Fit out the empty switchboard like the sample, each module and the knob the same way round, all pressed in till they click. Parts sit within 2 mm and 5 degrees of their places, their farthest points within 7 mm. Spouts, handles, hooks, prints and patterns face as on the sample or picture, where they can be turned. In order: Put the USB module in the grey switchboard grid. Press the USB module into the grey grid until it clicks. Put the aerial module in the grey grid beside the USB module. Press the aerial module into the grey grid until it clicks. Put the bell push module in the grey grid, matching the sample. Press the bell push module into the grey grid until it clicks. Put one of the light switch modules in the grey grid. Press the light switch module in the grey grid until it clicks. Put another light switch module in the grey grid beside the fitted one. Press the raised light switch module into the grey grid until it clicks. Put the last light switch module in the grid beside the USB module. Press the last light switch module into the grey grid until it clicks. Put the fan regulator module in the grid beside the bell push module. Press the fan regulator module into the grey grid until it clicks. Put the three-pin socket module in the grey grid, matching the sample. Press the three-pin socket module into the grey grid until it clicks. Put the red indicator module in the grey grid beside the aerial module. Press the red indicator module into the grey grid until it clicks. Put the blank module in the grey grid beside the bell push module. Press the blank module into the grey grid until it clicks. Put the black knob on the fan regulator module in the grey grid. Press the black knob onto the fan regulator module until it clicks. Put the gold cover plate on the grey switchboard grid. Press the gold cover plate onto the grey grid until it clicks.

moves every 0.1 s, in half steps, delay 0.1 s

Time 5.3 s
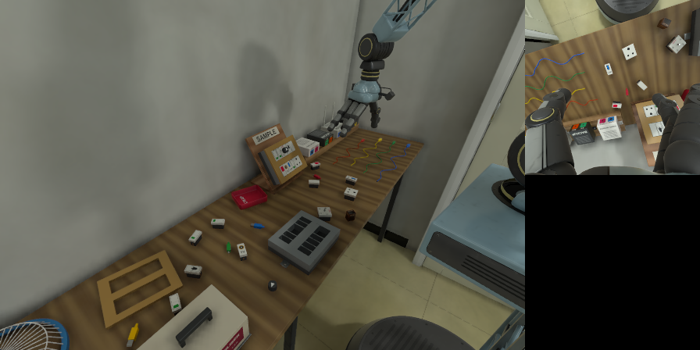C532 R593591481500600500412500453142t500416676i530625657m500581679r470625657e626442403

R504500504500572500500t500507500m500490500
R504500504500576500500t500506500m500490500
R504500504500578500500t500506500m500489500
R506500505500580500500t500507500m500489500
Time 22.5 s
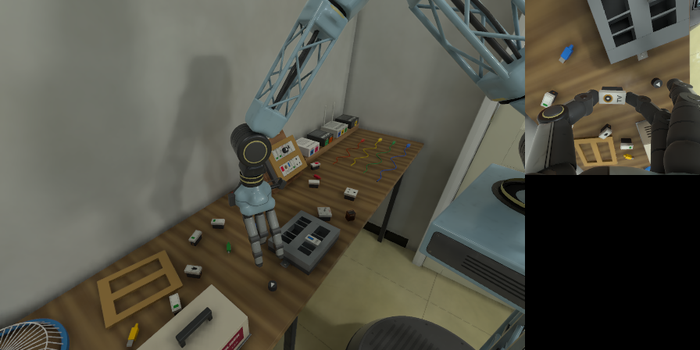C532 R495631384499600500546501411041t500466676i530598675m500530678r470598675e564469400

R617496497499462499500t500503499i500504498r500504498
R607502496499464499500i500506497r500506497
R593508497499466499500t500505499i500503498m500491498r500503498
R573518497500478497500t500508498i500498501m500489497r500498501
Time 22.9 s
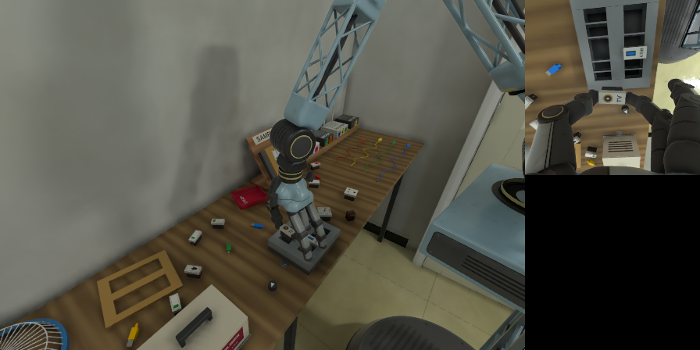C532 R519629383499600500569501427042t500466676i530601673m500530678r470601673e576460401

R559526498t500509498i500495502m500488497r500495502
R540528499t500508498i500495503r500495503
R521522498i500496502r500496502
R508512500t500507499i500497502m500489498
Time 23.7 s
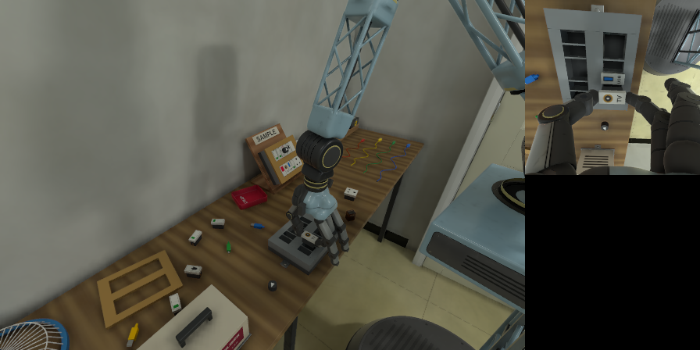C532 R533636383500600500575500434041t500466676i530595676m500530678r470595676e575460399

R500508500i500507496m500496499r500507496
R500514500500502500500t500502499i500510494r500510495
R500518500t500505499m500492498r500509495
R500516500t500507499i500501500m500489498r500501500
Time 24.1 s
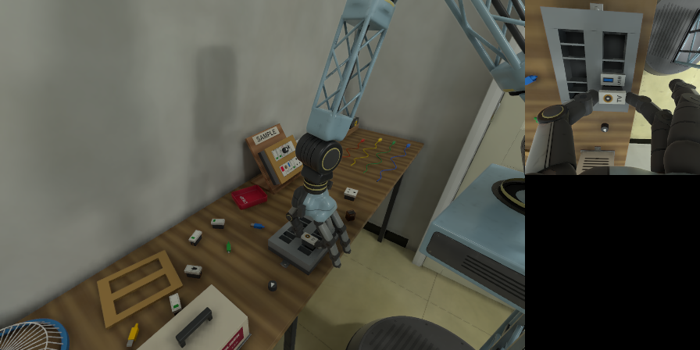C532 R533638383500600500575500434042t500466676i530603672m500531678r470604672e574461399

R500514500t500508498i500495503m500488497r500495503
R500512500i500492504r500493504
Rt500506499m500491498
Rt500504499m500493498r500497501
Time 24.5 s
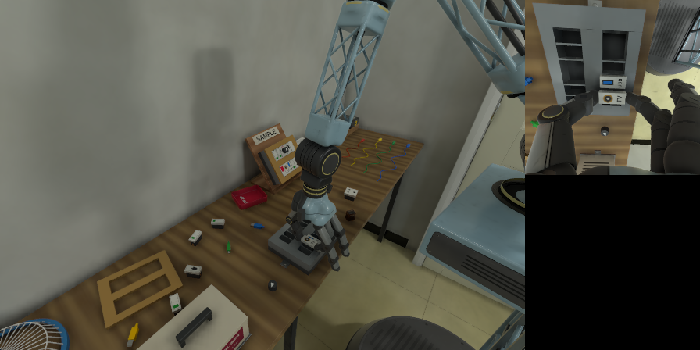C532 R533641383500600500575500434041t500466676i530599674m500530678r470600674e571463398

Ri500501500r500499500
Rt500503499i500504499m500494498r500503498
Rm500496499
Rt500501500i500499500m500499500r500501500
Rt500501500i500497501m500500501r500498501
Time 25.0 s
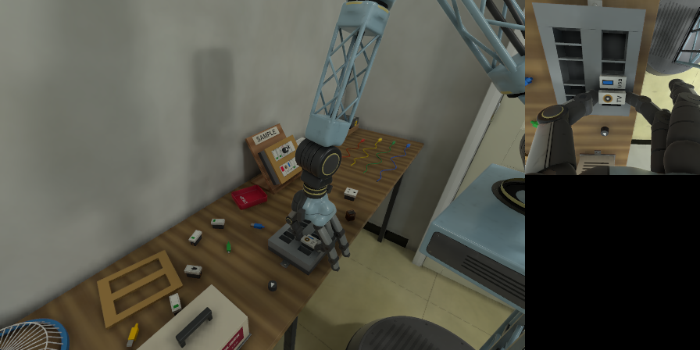C532 R533641383500600500575500434042t500465676i530601674m500531678r470601673e571463398

Rt500499500i500497501m500501500
Rt500499500r500498501
Rt500498500m500501500
Rt500496500m500503500
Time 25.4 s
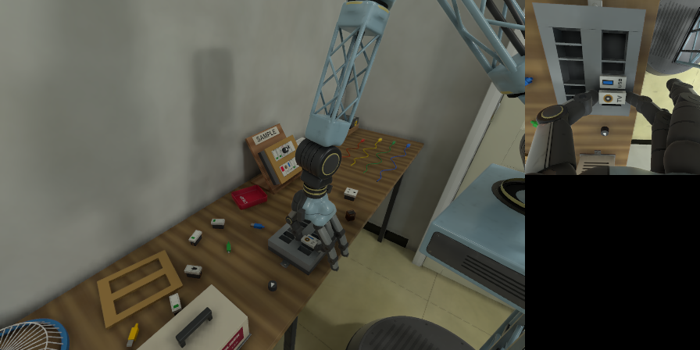C532 R533641383500600500575500434044t500464676i530598675m500532678r470598675e571463398

Rt500496500
Rt500498500i500506497m500503500r500506497
Ri500516491r500515491
R501498501i500516490r500518489
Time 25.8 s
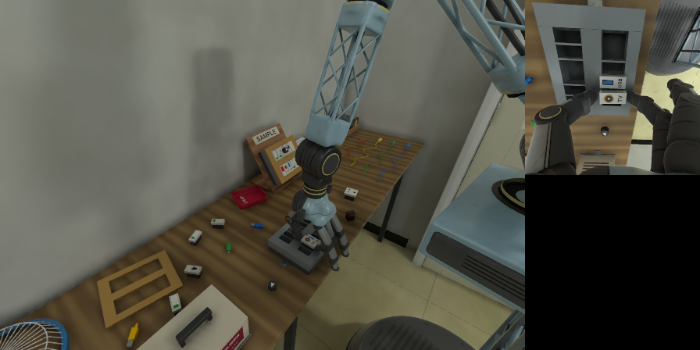C532 R533641383500600500575500434051t500461676i530601673m500535678r470602673e570463398

R501488501i500516489m500501500r500516489
R500476500t500502500i500514489m500498500r500513490
R500474500t500505500m500495500
R500478500m500495500
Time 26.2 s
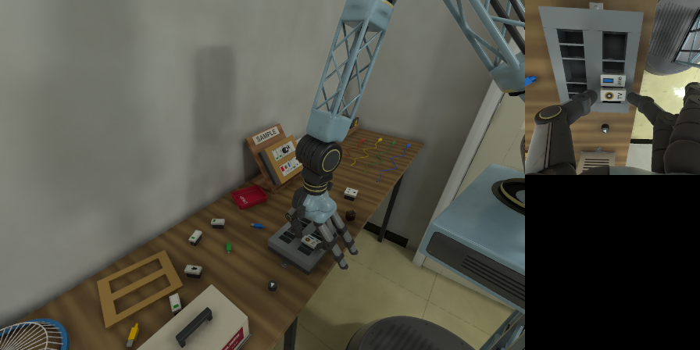C532 R533637383500600500575500434050t500462676i530622659m500535678r470622660e573461398

R500484500t500505500m500495500
R503486500t500505500m500495500r500501499
R503490500t500505500m500495500
R501492499t500505500m500495500
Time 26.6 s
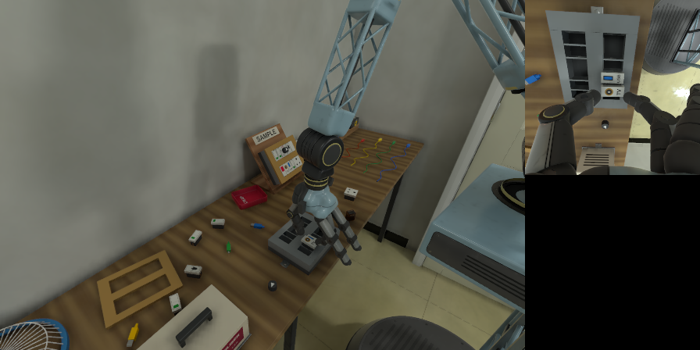C532 R533634383500600500575500434037t500468676i530625657m500528678r470624657e577459399

R501494499t500505500m500495500
R503494497t500505500m500495500
R503496497t500505500m500495500
R503498497t500505500m500495500
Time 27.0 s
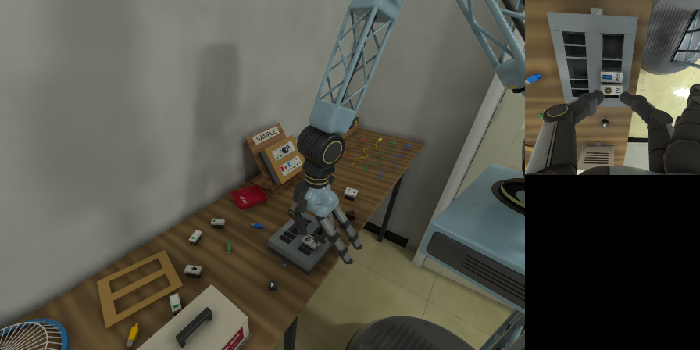C532 R534633383500600500575500434025t500474676i530625657m500522678r470625657e578458399

R504500496t500505500m500495500
R506502497t500505500m500495500
R504504498t500505500m500495500
R501506499t500505500m500495500
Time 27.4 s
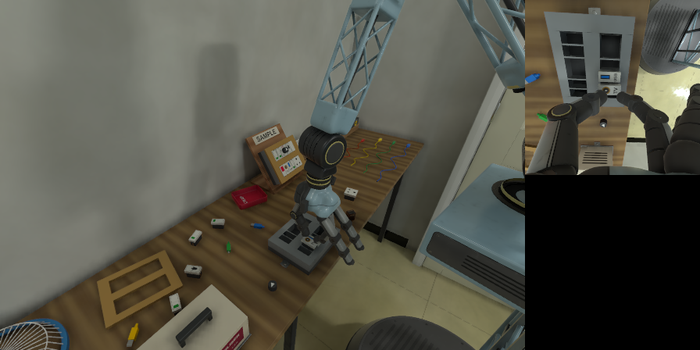C532 R534633382500600500575500434014t500479676i530625657m500517678r470625657e578458398

R501506499t500505500m500494500
R501508499t500505500m500494500
R503510500t500505500m500494500
R503512500t500505500
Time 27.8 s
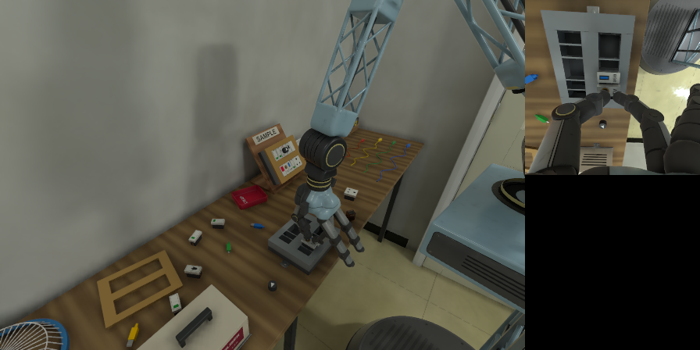C532 R535635382500600500575500434002t500485676i530625657m500510678r470625657e577458398

R501516499t500505500
R501522499t500501500m500497499
R500526500t500503499i500498502m500492497r500498502
R500524500t500506497i500493506m500487494r500494505
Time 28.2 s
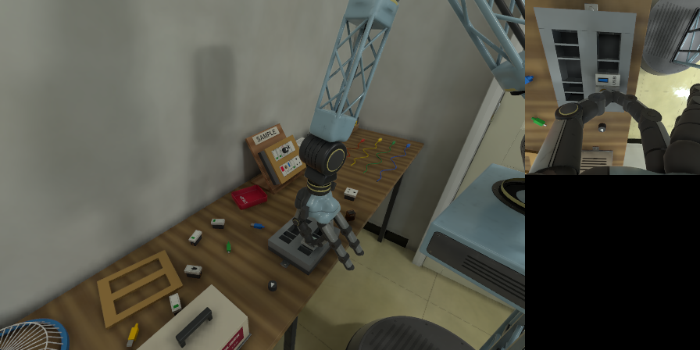C532 R535638381500600500575500434000t500488676i530625657m500508679r470625657e574460397

R500526500t500509496m500483492r500493506
R501526499i500492506r500492506
R501528499i500492506r500492506
R501532499i500492506r500492506
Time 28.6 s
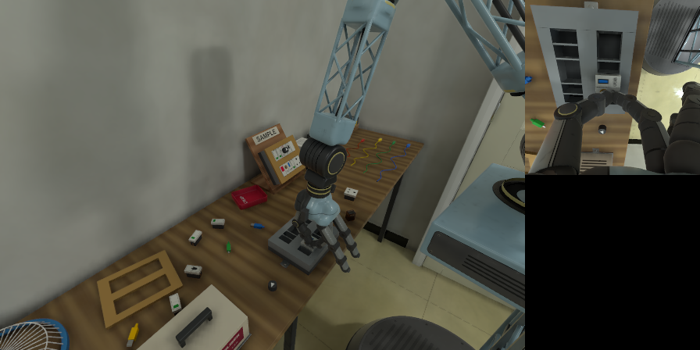C532 R535639382499600501575501434000t500489675i530616664m500507677r470616664e571461396

Ri500492505m500485494r500492505
Ri500492505r500492505
Ri500492505r500492505
Ri500492505r500492505
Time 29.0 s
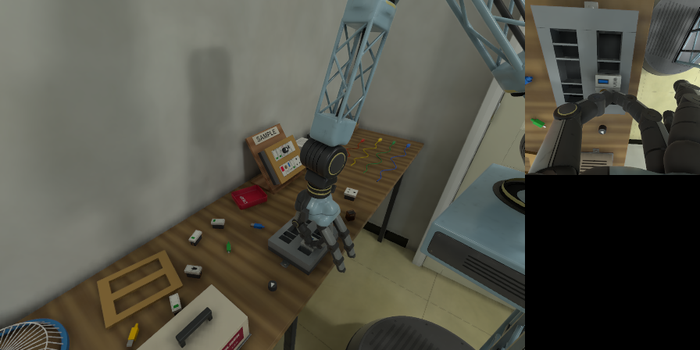C532 R535639382499600501575501434000t500489674i530606671m500507677r470606670e571461395

R501530499t500508498i500493503r500493504
R501520499t500504499i500502498m500491497r500502498
R499508499t500496501i500515490m500503500r500514491
R489484498497498497500t500491502i500523485m500511501r500520486
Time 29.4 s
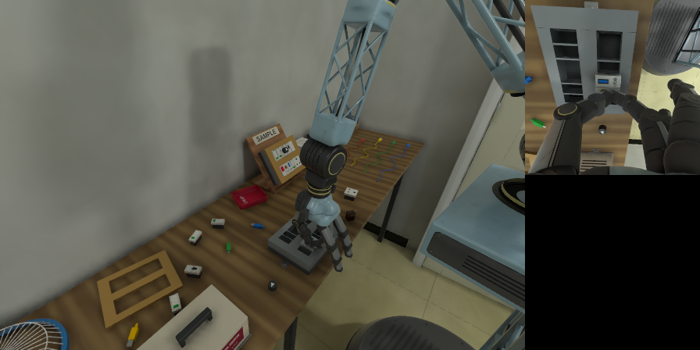C532 R535639382499600501575501434000t500489674i530602673m500507677r470602673e571461395

R473460494499494499500t500497502i500519487m500506501r500516489
R442450489500488500500t500496501i500511491m500506501r500512491
R412458486500484500500t500495500i500504496m500506500
R390478483499480499500t500491500m500509500
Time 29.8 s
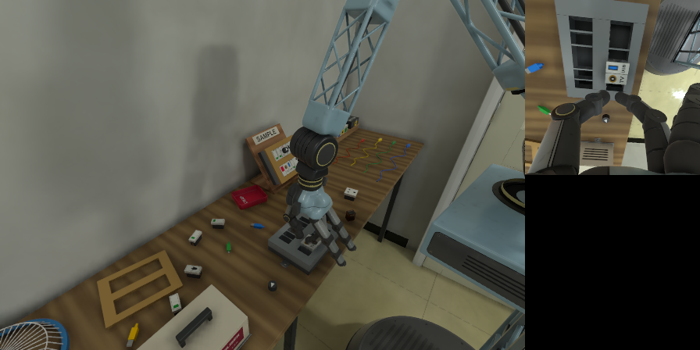C532 R526632380500600501579501438009t500483676i530623659m500515678r470623658e576459399

R383490481499476499500t500489500i500504496m500511500e458542521
R382496480500476500500t500488500i500505496m500511500
R380500479500478503500t500488500m500511500
R383502481500478503500t500488500i500503497m500511500
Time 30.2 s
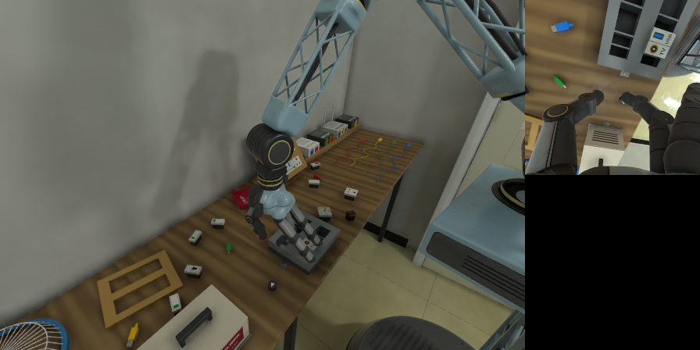C532 R502629376501600500588499452033t500471676i530623658m500527678r470625657e569467404

R383500481499478501500t500489500m500510500
R382500480500478500500m500507500
R382502480500478503500
R388502483500478503500
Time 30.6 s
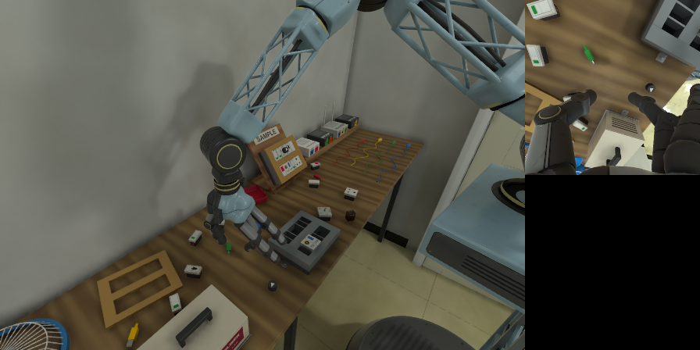C532 R477629372502600500594498467056t500460676i530625657m500538678r470625657e557480406

R396502482500478503500
R412510486500482503500
R427522487500488503500
R447536492
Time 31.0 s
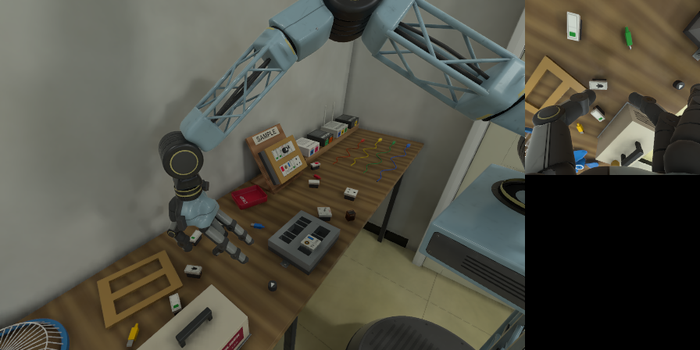C532 R456631368501600499598499481057t500459676i530625657m500539678r470625657e545494404

R462546494
R476542497
R489528498
R497512500
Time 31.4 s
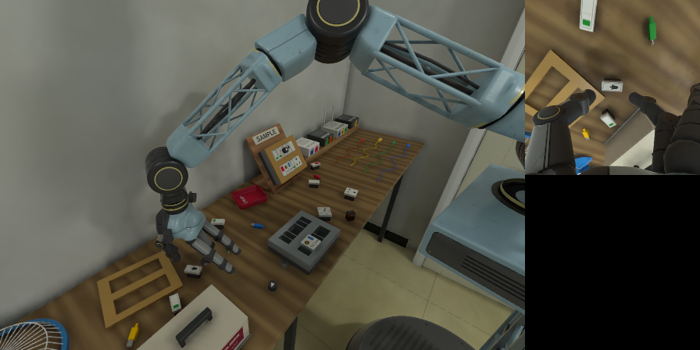C532 R449639367501600500598499482057t500459676i530625657m500539678r470625657e538504402

R500504500501500501500
hold
hold
R503510500
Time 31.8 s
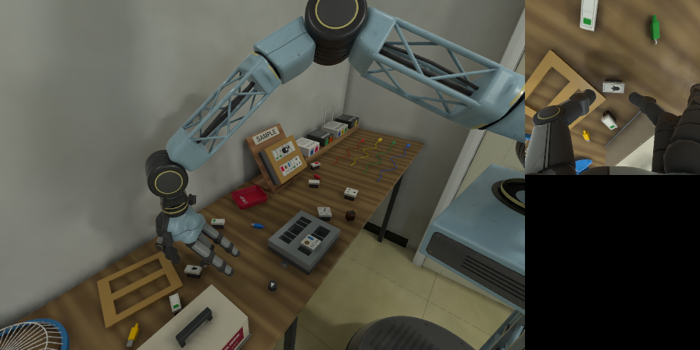C532 R448640367500600500598500482057t500459676i530625657m500539678r470625657e538505401

R504522501500502500500t500502500m500498500
R506534500i500499501m500497500
R503540500500502500500t500505499i500495504m500492499r500497502
R503538500t500503500i500500501m500498500r500500499
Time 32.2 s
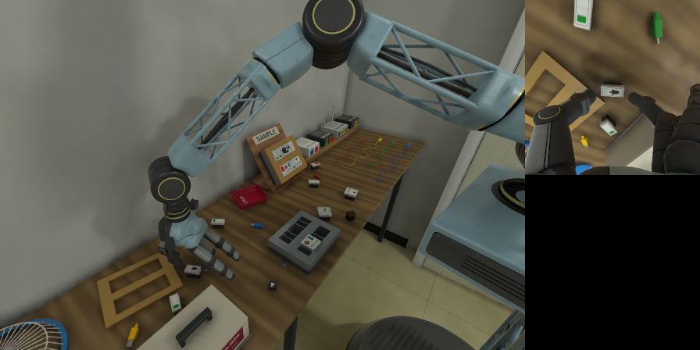C532 R449645367501600500598500481054t500460676i530624657m500537678r470624657e537507401

R501528501t500505500i500501499m500496500r500501499
R500514500t500504500m500497500
Rt500501500m500498500
Rt500504499i500498502m500493499r500497503
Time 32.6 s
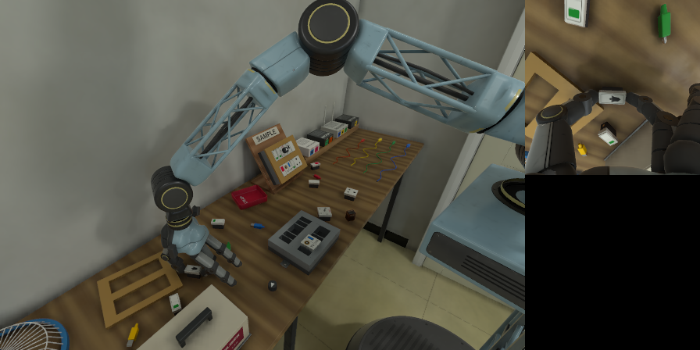C532 R449650367501600500598500481045t500465676i530624657m500532678r470625657e535511401

Rt500508498i500493506m500487497r500493506
Rt500510498m500486496r500493506
Rt500510498i500492506m500486496r500492506
R501496501t500510498i500492506r500492506
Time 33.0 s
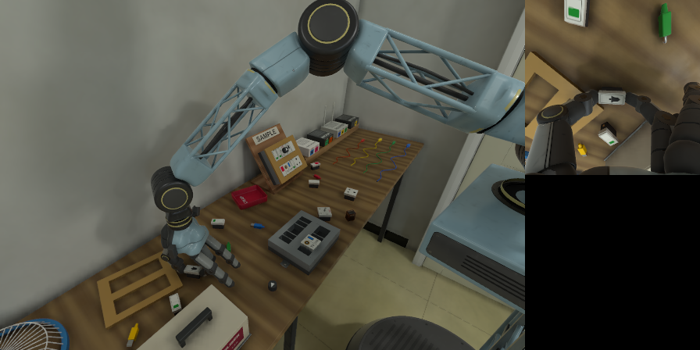C532 R449651367500600500598500481040t500466675i530618663m500530677r470618662e535511401

R501488501i500492506m500487497r500492506
R503476500t500509498i500492505m500488497r500492505
R509454503t500508498i500492505r500492505
R519434509i500492505m500489497r500493504
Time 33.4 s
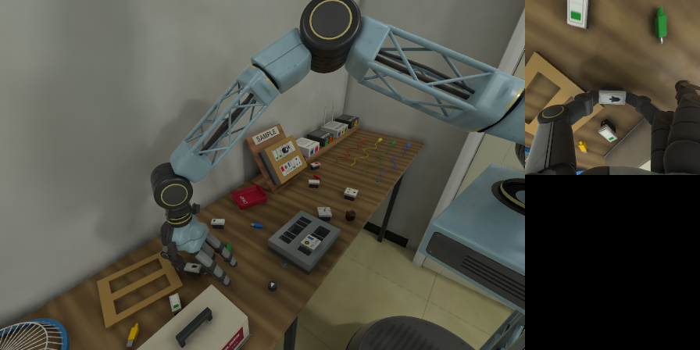C532 R450647367500600500598500481040t500466675i530608670m500530678r470608670e536509401

R542424523t500507499i500492505r500493504
R568426536i500494503m500490498r500494503
R589444545t500506499r500495502
R604466550i500498501m500491498r500496502
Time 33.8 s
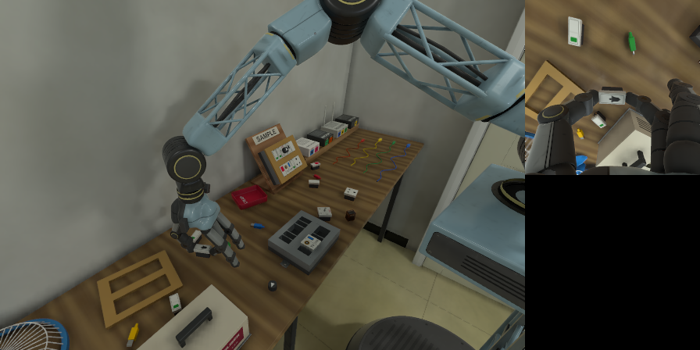C532 R460632372500600500598500481041t500466676i530599675m500530678r470600674e545495405

R609488553t500505499i500497501m500492498r500496502
R609496553499502499500t500504499i500498501m500493498r500498501
R602500552499510499500i500501499m500494498r500501499
R589500545500520497500i500504498m500494499r500504498
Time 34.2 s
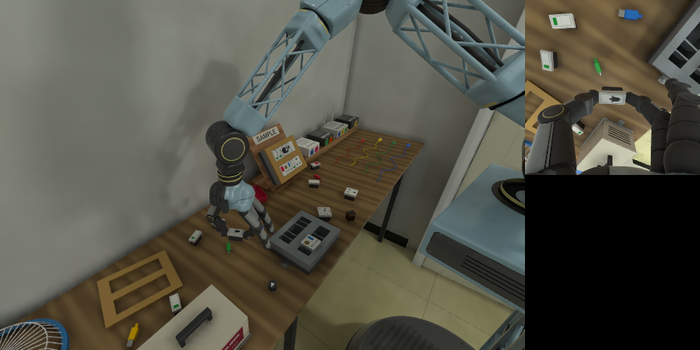C532 R482629383499600500598501480041t500466676i530596676m500531678r470596676e560481412

R563500532500546497500i500505497r500505497
R540500518499570499500t500505499i500502499m500491498r500503499
R530500515500582500500i500499500m500491498r500499500
R529500513501582499500i500498501r500498501
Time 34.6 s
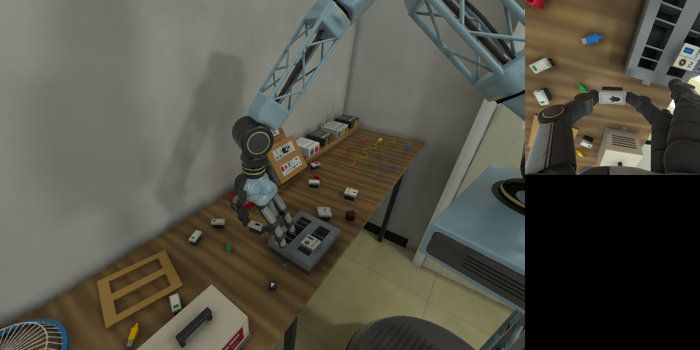C532 R495630389500600499583500444041t500466676i530601673m500531678r470601674e568473411

R529498513501582499500i500499500m500493498r500499500
R527500515501582499500t500504499i500502499r500502499
R529500516501582499500i500504498m500494498r500504498
R529498513500582500500i500505498m500494499r500505497
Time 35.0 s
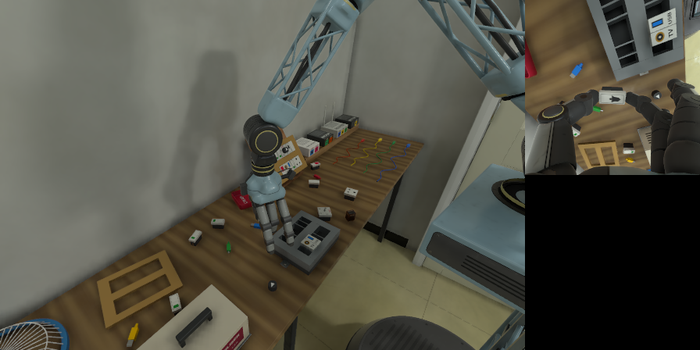C532 R501630393500600500536500407041t500466676i530600673m500531678r470600674e569467404

R529498513500582500500i500504498r500504498
R530498515500582500500t500505499i500501500m500491498r500501500
R530500515501582499500i500497501r500498501
R530500515501584499500m500492498
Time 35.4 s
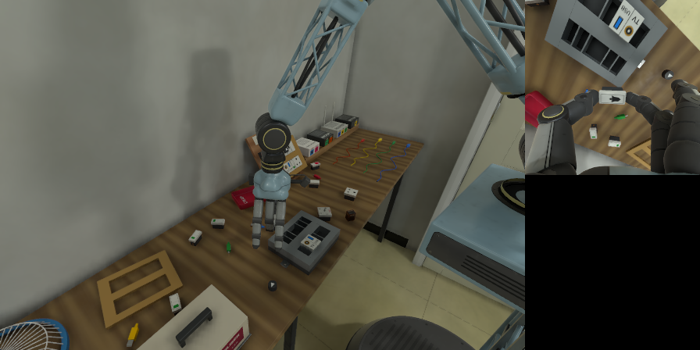C532 R507629396500600500476500403041t500466676i530604672m500531678r470604672e570463397

R530500515500584500500t500504499i500498501m500493498
R530500515500582500500i500502499m500494498r500501499
R530498515500582500500i500504498r500503498
R530498512501582499500r500504498
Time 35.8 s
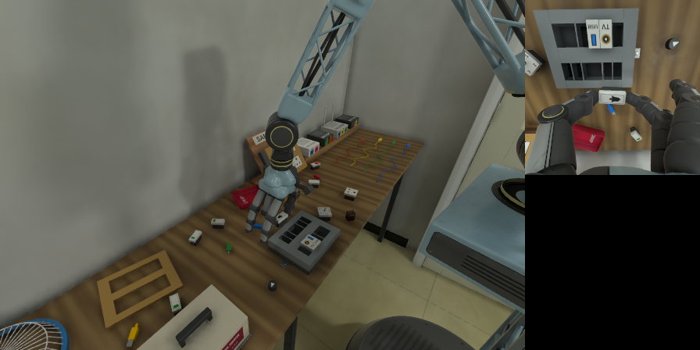C532 R513629399500600500424500435041t500466676i530602672m500531678r470602672e570460390

R529500513501582499500t500505499i500501500m500491498r500501500
R526500513500582500500t500507499i500496502m500490498r500497502
R522500512500582500500i500493503m500489498r500493504e495494468
R519500509500582500500i500494503m500490498r500493504
